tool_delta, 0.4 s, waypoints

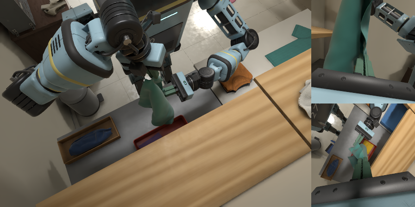R -33 476 283, 23 97 5, 93 -20 -29, 2. L -23 692 317, -92 -11 -38, -39 0 92, 2. Base. Camera 1045, -5 93 37, 100 6 0

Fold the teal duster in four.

R484477523500507521501 L501504468492477500501 B500500500
